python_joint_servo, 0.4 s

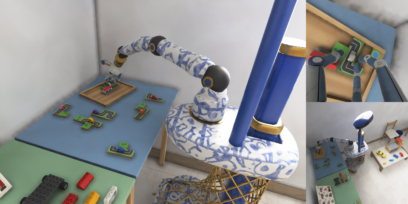R joints 29 75 -2 42 12 36 67, 724 -354 803, 44 -14 -89, -26 -97 2, 32, tips 0 -45 147, 11 7 147, -12 7 147. Torso joints 534. Base. Camera 84 826 1436, 23 -83 -51, -95 -31 7
arm.servo_j([0.514, 1.317, -0.028, 0.736, 0.211, 0.626, 1.170])
arm.gripper.move(0.032)
arm.move_thumb(0.000, -0.045, 0.147)
arm.move_index(0.011, 0.007, 0.147)
arm.move_middle(-0.012, 0.007, 0.147)
torso.move(0.534)
base.move(0.000, 0.000, 0.000)

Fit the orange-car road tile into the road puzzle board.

arm.servo_j([0.424, 1.059, -0.112, 1.185, 0.249, 0.451, 1.361])
arm.move_thumb(0.000, -0.046, 0.147)
arm.move_index(0.012, 0.006, 0.147)
